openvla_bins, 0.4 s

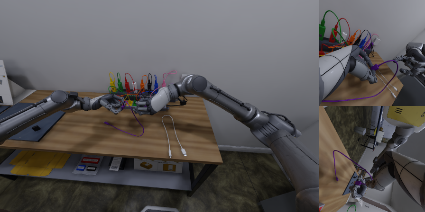R -92 1 505, -86 3 51, -38 62 -68, 15, tips 15 28 134, 17 73 136, 7 47 80, -11 43 71. L -179 14 569, 86 50 -1, -37 62 -69, 3, tips 18 -39 122, 19 -66 123, 7 -49 67, -11 -46 60. Base. Head 4 42. Camera 554, 0 -74 -67

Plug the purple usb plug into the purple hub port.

117 134 126 128 128 128 37 128 128 128 128 128 128 128 128 128 128 128 128 128 128 128 128 128 128 0 128 128 128 128 128 128 128 128 128 128 128 128 128 128 128 128 128
